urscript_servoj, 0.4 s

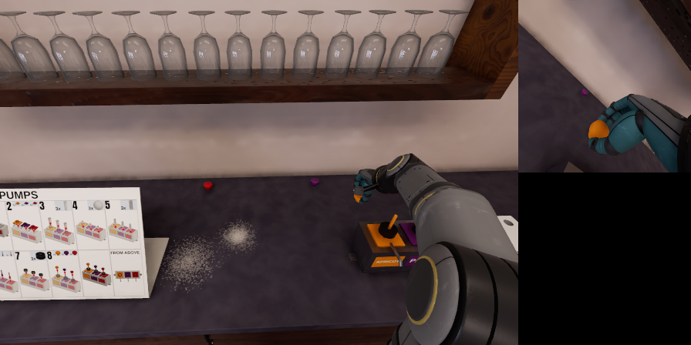R joints 55 2 30 110 27 29 -39, 495 -146 195, 10 -1 -99, 99 -9 10, 27, tips 13 18 104, 18 58 105, 4 58 105. Torso joints 578. Base. Camera 25 155 662, 78 -3 -63, -4 -100 0
servoj([0.9522, 0.0423, 0.5161, 1.9275, 0.4639, 0.5078, -0.6866])
rq_move(169)
set_thumb([0.013, 0.018, 0.104])
set_index([0.018, 0.058, 0.105])
set_middle([0.004, 0.058, 0.105])
set_torso([0.578])
set_base([0.000, 0.000, 0.0000])

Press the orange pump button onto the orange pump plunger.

servoj([1.0878, -0.1021, 0.3616, 1.9342, 0.6675, 0.7670, -0.9846])
rq_move(216)
set_thumb([0.014, 0.032, 0.101])
set_index([0.018, 0.049, 0.103])
set_middle([0.004, 0.053, 0.103])
